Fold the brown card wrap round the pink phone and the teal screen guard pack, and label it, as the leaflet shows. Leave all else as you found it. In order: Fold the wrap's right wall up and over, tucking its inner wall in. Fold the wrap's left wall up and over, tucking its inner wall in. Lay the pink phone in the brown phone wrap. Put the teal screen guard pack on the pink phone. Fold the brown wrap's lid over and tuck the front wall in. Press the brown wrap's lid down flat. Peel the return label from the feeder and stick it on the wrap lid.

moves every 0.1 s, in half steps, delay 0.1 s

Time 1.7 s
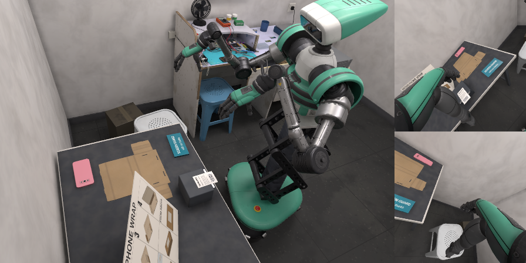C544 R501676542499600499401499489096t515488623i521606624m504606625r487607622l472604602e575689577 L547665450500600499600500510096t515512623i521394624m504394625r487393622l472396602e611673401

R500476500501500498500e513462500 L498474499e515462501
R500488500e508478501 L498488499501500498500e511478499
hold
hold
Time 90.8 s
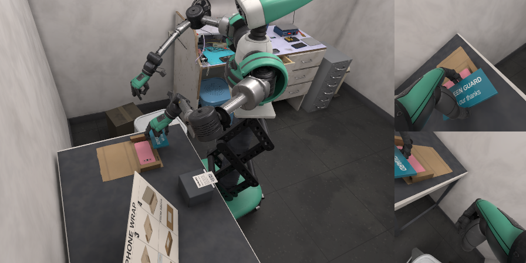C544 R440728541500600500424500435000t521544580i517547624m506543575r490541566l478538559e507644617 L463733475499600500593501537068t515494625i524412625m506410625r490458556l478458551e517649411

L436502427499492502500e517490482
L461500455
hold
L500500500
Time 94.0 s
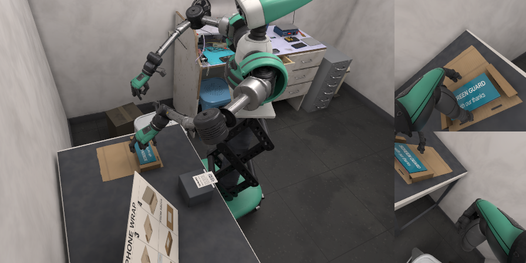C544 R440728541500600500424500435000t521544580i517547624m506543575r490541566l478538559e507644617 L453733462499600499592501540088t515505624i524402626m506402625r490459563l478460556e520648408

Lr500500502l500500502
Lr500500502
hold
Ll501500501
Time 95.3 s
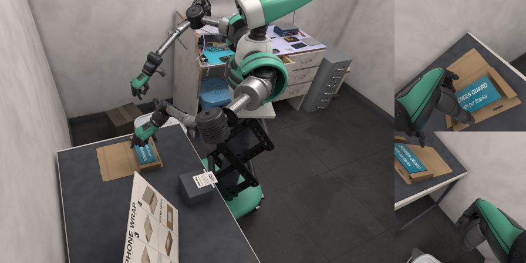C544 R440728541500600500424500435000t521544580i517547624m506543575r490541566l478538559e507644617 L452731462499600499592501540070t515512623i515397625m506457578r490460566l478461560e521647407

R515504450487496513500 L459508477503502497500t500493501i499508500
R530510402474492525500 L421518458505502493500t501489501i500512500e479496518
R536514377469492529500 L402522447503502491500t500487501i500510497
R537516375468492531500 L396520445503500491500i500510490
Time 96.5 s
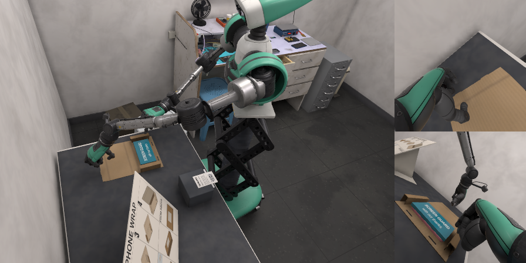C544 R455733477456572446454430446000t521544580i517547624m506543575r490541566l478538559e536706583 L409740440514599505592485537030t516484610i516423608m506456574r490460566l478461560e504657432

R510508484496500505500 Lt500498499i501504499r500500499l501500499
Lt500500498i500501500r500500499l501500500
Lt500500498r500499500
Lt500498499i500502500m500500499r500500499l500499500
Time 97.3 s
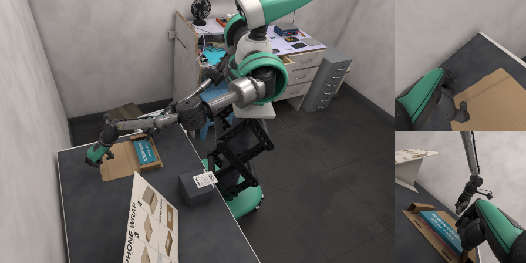C544 R456736472453567443457426448000t521544580i517547624m506543575r490541566l478538559e542708576 L410742439513599506592486537029t516484608i516424607m507456574r490460566l479460559e504659433

R494534492 L499534497t500499499
R498526495 L500528500
R499520497 L502522501
R501514498i500503501 L500512500
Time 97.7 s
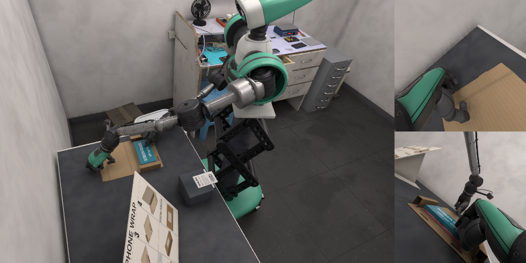C544 R455742471452567443457425449000t521544580i517548624m506543575r490541566l478538559e545710569 L410749439513599506592485537029t516483607i516423607m507456574r490460566l479460559e504664438

Ri500502501 L500506500
Ri500502501
Li500499501
Ri500496499
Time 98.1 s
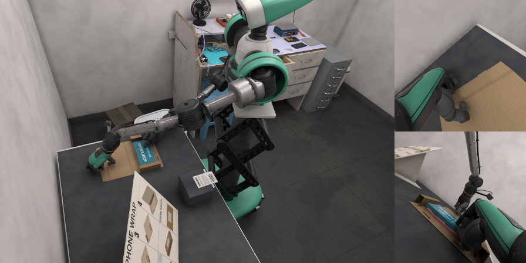C544 R455743471452566443457425450000t521544580i517553626m506543575r490541566l478538559e546710568 L410750439512599506592486537028t516483607i516424607m507456574r490460566l479460559e504664438

Ri500495498
Ri501494498 L502504501i499498502
R497510501 L506502502i499497502
R499512502i501494498 L509502503
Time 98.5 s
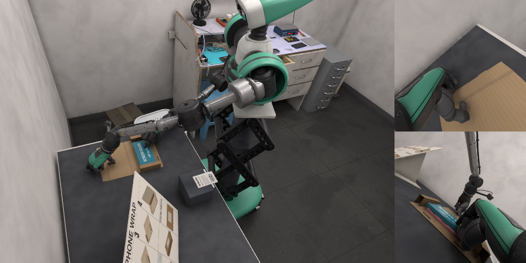C544 R455743470452566443457425450000t521544580i516553626m506543575r490541566l478538559e546710568 L410749439512599506592487537028t516483607i516424607m507456574r490460566l479460559e504664437

Ri501493498 L511502504
Ri501492498 L513504505501502498500e504486482
Ri501491497 L515504505i500501500
Ri502490497 L515504505i500502500
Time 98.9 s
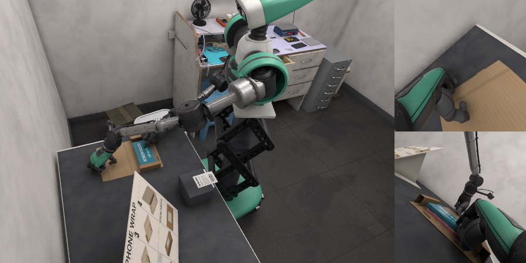C544 R455743471452566442457425450000t521544580i516553626m506543575r490541566l478538559e546710568 L412749440512599506592487536030t516483607i516421608m507456574r490460566l479460559e505661433

Ri502489496 L515504505
Ri502489496 L513504505i500502500
Ri502488496 Li500503500
Ri501489496 L506504502i501505500
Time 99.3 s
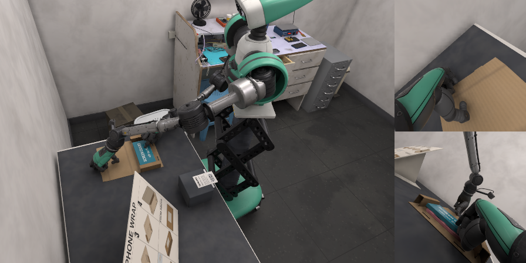C544 R455743470452566442457425450000t521544580i517551626m506543575r490541566l478538559e546710568 L414749441512599506592487536031t516483607i515419608m507456574r490460566l479460559e506660431

L506498502i501507500
Ri502487495 L506492502
L504486501i501509498
Ri502486495 L504480501i501510498
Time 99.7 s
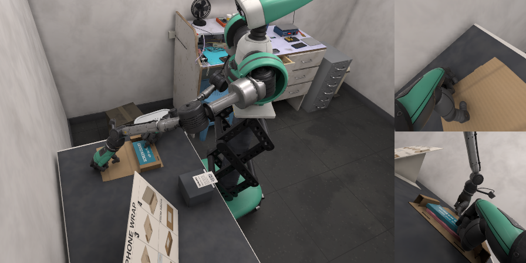C544 R455743470452566442457425450000t521544580i517551625m506543575r490541566l478538559e546710568 L414748441512599506592486536031t516483607i516418609m507456574r490460566l479460559e506659430

L506474502i501511497
Ri503486494 L509470503i501511497
Ri502488495 L513466505i501511497
L516462508501500498500
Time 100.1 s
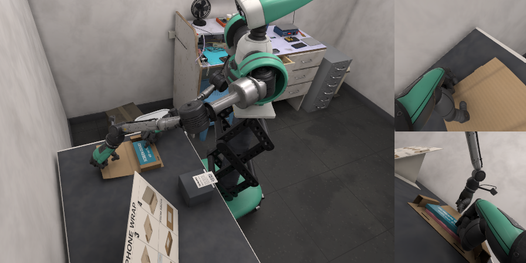C544 R455742470452566442457425450000t521544580i519547624m506543575r490541566l478538559e546710568 L415742441512599506592487536030t516483607i516421608m507456574r490460566l479460559e507655425

L523458512503500492500i501510497
Ri502488495 L531454515504500489500i502511497
Ri502487495 L538456518503500491500e514466471
L544460519503502492500
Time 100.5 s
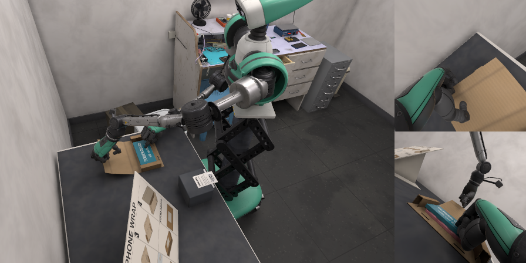C544 R455743470452566442457425450000t521544580i517549625m506543575r490541566l478538559e546710568 L419731442516599507591483537029t516483607i516422606m507456574r490460566l479460559e510648419

L549466523503502491500i501510499
Ri502489495 L553472525
L555480525503500492500i500506501
Ri502488495 L555486525i500503502
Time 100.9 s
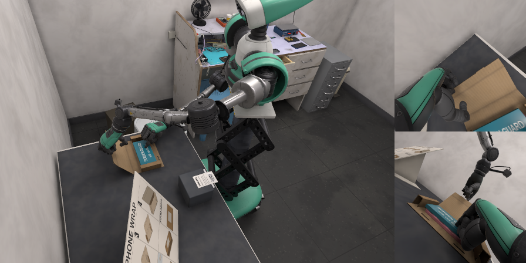C544 R455743470452566442457425450000t521544580i517548625m506543575r490541566l478538559e546710568 L428722446518598508591480537025t516483607i517430604m507456574r490460566l479460559e515643412

Ri503486494 L553492525498502499500i499500503
Ri502487495 L546496520496502505500i499497504
L525500513i498495504e515490486
Ri503487494 Li499495503
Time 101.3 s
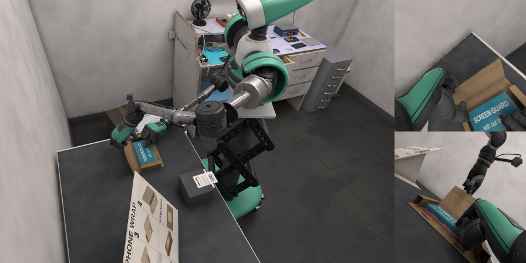C544 R455743470452566442457425450000t521544580i517549625m506543575r490541566l478538559e546710568 L438720450516599507591483537026t516483607i517429607m507456574r490460566l479460559e519641408

Li499495502
L498500499500500500500i499496501
Ri503486494 L500500500i499497500
hold
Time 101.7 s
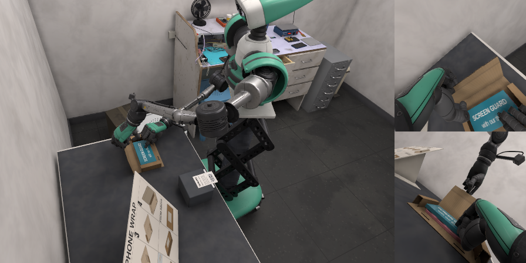C544 R455743470452566442457425450000t521544580i517548624m506543575r490541566l478538559e546710568 L438720450516599507592483536029t516483607i516423609m507456574r490460566l479460559e519641408

Lt500499500i499497501
L500506500495500507500t501495500i500499500
L501512503492498518500
L502516505490496524500t500495500
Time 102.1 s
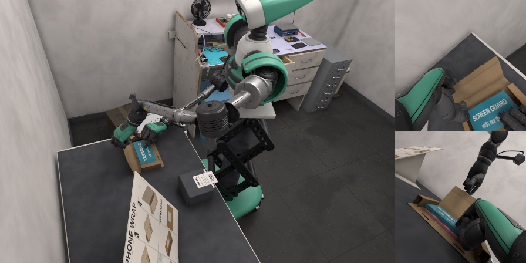C544 R455743470452566442457425450000t521544580i517548625m506543575r490541566l478538559e546710568 L438721450512599505592487537028t516481607i515420610m507456574r490460566l479460559e520641407

L502516505491496526500
L501512503493498519500t500499500
hold
hold
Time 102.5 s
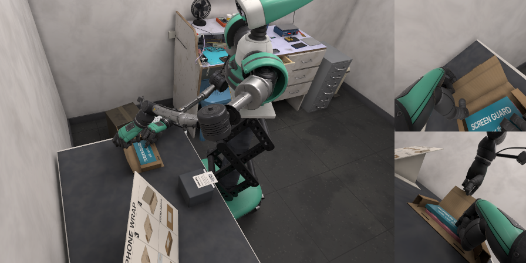C544 R455743470452566442457425450000t521544580i517548625m506543575r490541566l478538559e546710568 L437723451496600499592504539024t517477607i515420609m507456574r490460566l479460559e521643407

Ri503486494 Lt500502500
Lt500500499i501506499r500500499
Lt500492497i502513496m500500497r500500497l500500498
Lt501483495i503521493
Lt502482494i504521492m500500497r500500497l501500497
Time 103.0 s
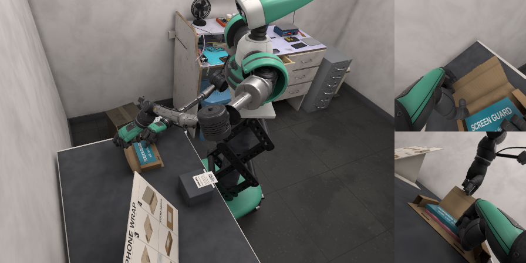C544 R455743470452566442457425450000t521544580i517548625m506543575r490541566l478538559e546710568 L437723451496600499592504539018t517474605i516426608m507456571r490460565l479460558e521643407

Li503517492m500500497r500500497
Lt502488496i502511495m500500497r500500497l501499498
Lt501491498i501508498m500500497r500500497l500500498
Lt501490498i501508499m500500497r500500497l500500498
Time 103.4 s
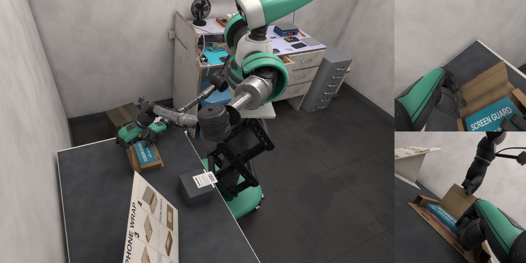C544 R455742470452566442457425450000t521544580i517548625m506543575r490541566l478538559e546710568 L438723451496600499592504539000t519459601i519442602m507456567r490460561l479460555e521643407

Lt502489495i502511496m500500497l500500498
Lt502488494i503513494m500500497r500499497l500499498
Lt502487492i503515492m500499498l500499498
Lt502486492i503516492l500499498
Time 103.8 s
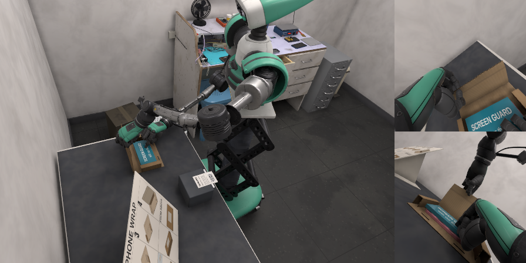C544 R455742470452566442457425450000t521544580i517548625m506543575r490541566l478538559e546710568 L437722451496600499592504539000t518457603i519442605m507456564r490460558l479459553e521643407

Lt502486491i503517491r500499499
Ll500499499
hold
Lt502485490i503516490r499499499
hold
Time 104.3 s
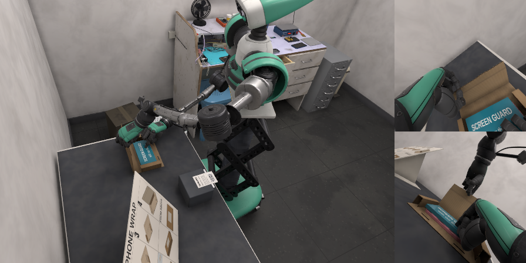C544 R455743470452566442457425450000t521544580i517548625m506543575r490541566l478538559e546710568 L437722451496600499592504539000t519457604i519443606m507455563r490458556l478458551e521643406

hold
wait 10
L508504503496500505500
L517498506494500513500
L521494507493500514500
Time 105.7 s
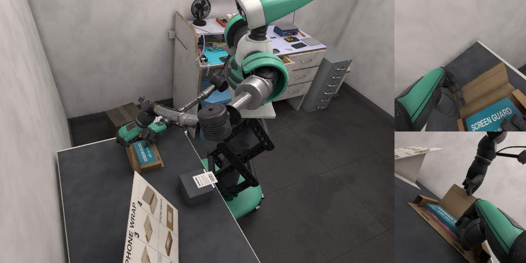C544 R455742470452566442457425450000t521544580i517548625m506543575r490541566l478538559e546710568 L438722451493600497592508539000t518457604i519443606m507455563r490458556l478458551e522644406

L521490507492500516500i504516488r500499500
L522488510492500518500t502483489i504518487e509496493
L526490511492500518500
L528490512494500517500
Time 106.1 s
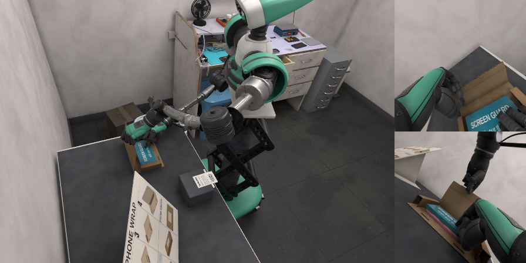C544 R455742470452566442457425450000t521544580i517547624m506543575r490541566l478538559e546710568 L443720453480598492590522538000t518457605i519444607m507455563r490457556l478458551e524644404

L530494512494500517500
L530494512492498518500
Ri502488494 L531498513492498516500
L531500513494500517500
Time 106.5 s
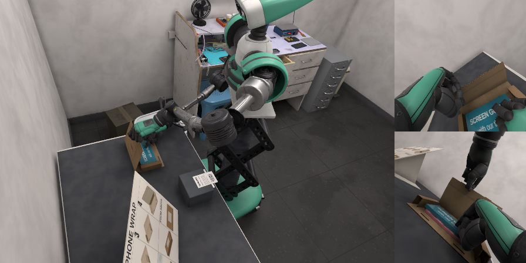C544 R455742470452566442457425450000t521544580i517547624m506543575r490541566l478538559e546710568 L449720455467593486586536537000t518457605i519444607m507455563r490457556l478458551e525647404

L531502513494500517500
Ri498487494 L529504514493500514500
Ri497487494 L529506514494500513500e490512509
Ri497489495 L529510514494500511500e488512511
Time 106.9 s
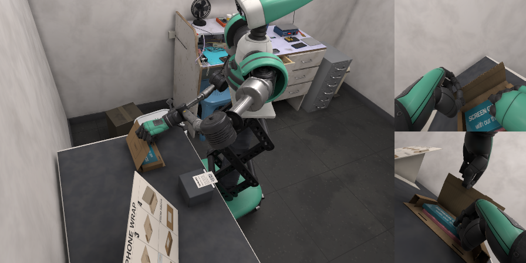C544 R455742470452566442457425450000t521544580i521546624m506543575r490541566l478538559e546710568 L455720458456588482581547534000t518457605i519444607m507455563r490457556l478458551e524650405

Ri500488494 L529512514494500511500
Ri499489494 L528512512496500511500
L526512511496500511500
Ri502487494 L519508507
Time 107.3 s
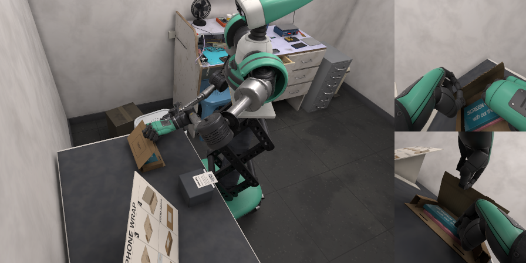C544 R455742470452566442457425450000t521544580i519546624m506543575r490541566l478538559e546710568 L460723460448583479576556533000t518457605i519444607m507455563r490457556l478458551e522654407

Ri500488495
Ri501487494
Ri502489495
hold
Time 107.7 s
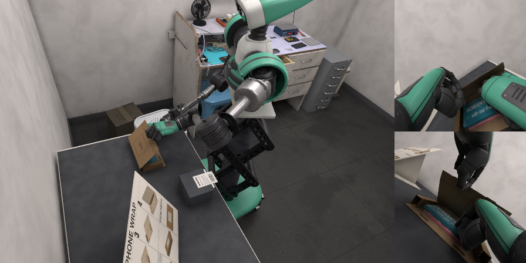C544 R455742470452566442457425450000t521544580i518545624m506543575r490541566l478538559e546710568 L462723461446582479575558532000t518457605i519444607m507455563r490457556l478458551e522655408

Ri502490495 Lt501492495i502509494
Ri502491495 Lt500501500i500501500
Li500499500
Lt500502500i499498500
Ri499491496 Lt500502500i499497500
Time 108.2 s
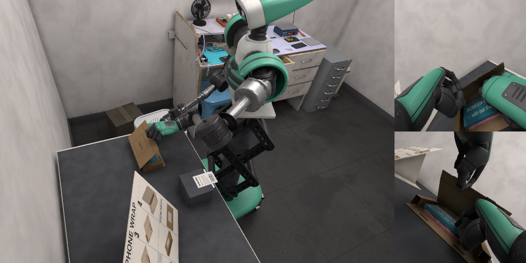C544 R455742470452566442457425450000t521544580i519547624m506543575r490541566l478538559e546710568 L462723461447582478575558532000t518459606i519443608m507455563r490457556l478458551e522655408

Ri501488495 Lt500503500i499497500
Ri500491496 Lt499511501i498491500m500501504r500500503l500500502
Ri502489495 Lt498516501i498487500m500500506r500501504l501502505
Ri503488495 Lt498519502i498483500m499500506r500504505l501503505
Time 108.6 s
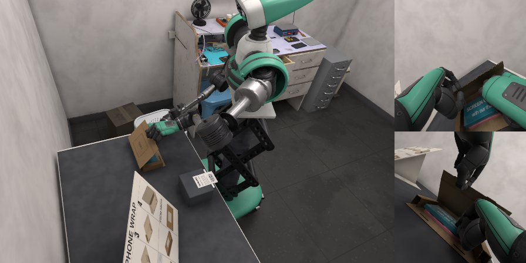C544 R455742470452566442457425450000t521544580i517547624m506543575r490541566l478538559e546710568 L462723461447582478575557532004t518465606i518436608m507456565r490457558l478458552e522655408

Ri502489495 Lt498516504i498483508m499500506r500502505l501502505
Lt497515508i498486511m500501505r500499504l500500503
Ri503489495 Lt497511507m500501504r500499503l500500503
Lr500500502
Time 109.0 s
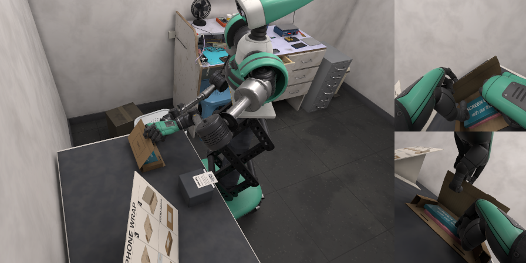C544 R455742470452566442457425450000t521544580i519546624m506543575r490541566l478538559e546710568 L462723461447582478575557532035t515486613i515415617m506456573r490459564l478460558e522655408

Ri504486494
R498510506 Lt501501500r500501501
R496496505i503487494
R496486505i503489495 Lt501500500r500500501
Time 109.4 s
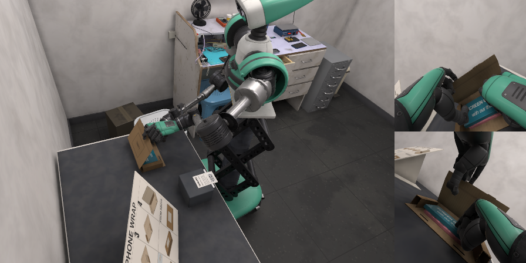C544 R455742470452566442457425450000t521544580i518544623m506543575r490541566l478538559e545710569 L462723461447582478575557532041t514491615i515414619m506457574r490460565l478461559e522655408

R499476504i503491495
R506468515502500501500i503493496 L505492504
R514466532505500498500i499503502 L516478508
R519470549509502493500i498507504 L519468511
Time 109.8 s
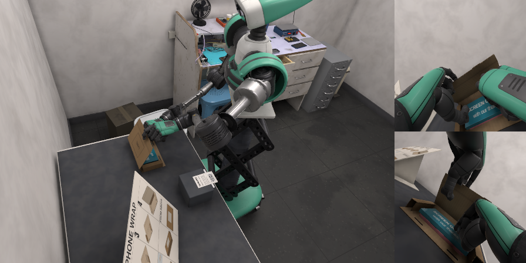C544 R456737473452568444456426449000t521544580i520535619m506543575r490541566l478538559e541708580 L462722461447582478575557532040t515491615i515414619m506457574r490460566l478461559e523655407

R514472558513504487500i499507503e434448604 L514464509e501484496
R504476563520508479500i499506502 L498460506502498494500
R492480571529514470500i499504501 L482452504506494487500i500502498
R480486571538514462500 L467450503513492481500
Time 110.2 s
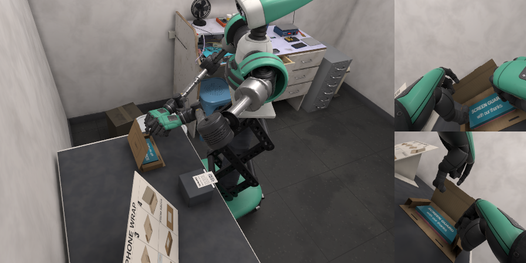C544 R459732486459579455446439443000t521544580i518546624m506543575r490541566l478538559e524693600 L464714463450584479577555534040t515491615i515414619m506457574r490460566l478461559e523650406

R466486567541512461500 L455450501516492478500
R451486551539502467500i500501501 L447460501514494477500
R439488530533486471500 L446474503511496481500e487474506
R430486514527476476500 L446486503508498484500e484482509
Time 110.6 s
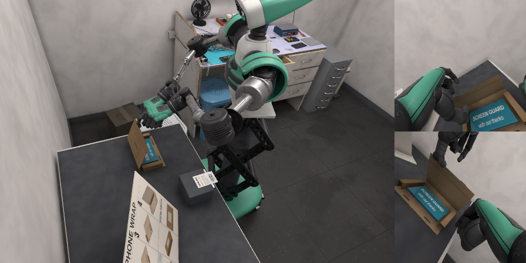C544 R452731499479596481431472433000t521544580i517548625m506543575r490541566l478538559e506670602 L455705464465592486582538543039t515491615i515416617m506457574r490460566l478461559e522644405

R422486500524474479500e441418437 L444496502508498484500e480488514
R420490487522472480500e458456414 L440508502508500484500e476494519
R430496465507470486500 L437520504508500484500e473500524
R442506446484470499500 L437534506507500486500e468508531
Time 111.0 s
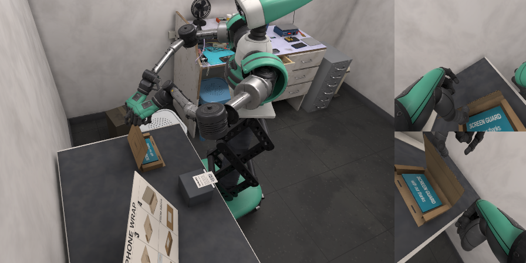C544 R436729499497600496444495417000t521544580i517548625m506543575r490541566l478538559e497660586 L443705465477597491585525546039t515491615i515416617m506457574r490460566l478461559e517643410

R458518439470474509500 L451532506506500489500
R467522438468480512500 L478514503
R475524438471482511500 L496504501
R489518458481488506500
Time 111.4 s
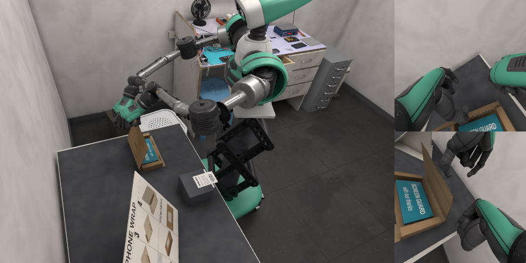C544 R427732485495597475461476411000t521544580i517548625m506543575r490541566l478538559e500671567 L435710466484598494587517547039t515491615i515416617m506457574r490460566l478461559e514644413

R500512481492496504500 L503500499500500500500
hold
hold
hold
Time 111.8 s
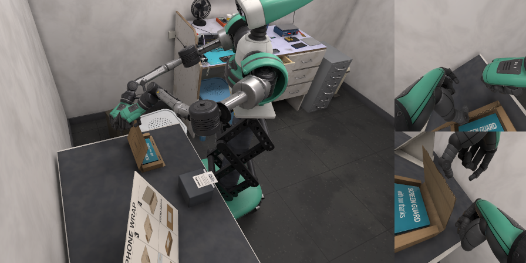C544 R426733481494595469465469412000t521544580i517548625m506543575r490541566l478538559e501672563 L435710466484598494587517547039t515491615i515416617m506457574r490460566l478461559e514644413

R502500501
L506506500
L518518508501496496500
L530530519502494494500
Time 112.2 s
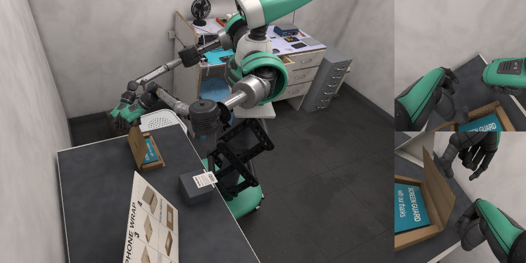C544 R426734481494595469465469412000t521544580i517548625m506543575r490541566l478538559e501673563 L436711466484599494587517547039t515491615i515416617m506457574r490460566l478461559e514645414

L536534523
R503504499500498500500 L539534522501498498500
R511512491500494500500 L542536521
R520520486500492500500 L540540520501500498500e495514507
